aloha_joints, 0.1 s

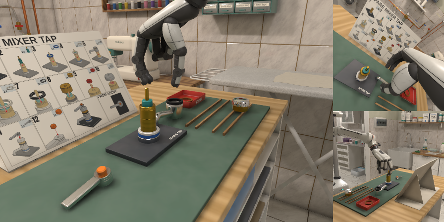R joints -26 9 92 -22 50 2, 636 283 156, -1 0 -100, 96 27 -1, 64, tips 21 24 177, 33 109 178, 9 109 178, -14 58 94, -30 55 85. Torso joints 367. Camera 181 697 296, 68 -65 -35, -69 -72 -2
[-0.458, 0.166, 1.599, -0.382, 0.876, 0.030, 0.47, 0.021, 0.024, 0.177, 0.033, 0.109, 0.178, 0.009, 0.109, 0.178, -0.014, 0.058, 0.094, -0.030, 0.055, 0.085, 0.367]

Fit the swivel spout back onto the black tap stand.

[-0.361, 0.174, 1.642, -0.272, 0.800, -0.105, 0.46, 0.021, 0.024, 0.177, 0.033, 0.109, 0.178, 0.009, 0.109, 0.178, -0.014, 0.058, 0.093, -0.030, 0.055, 0.085, 0.367]
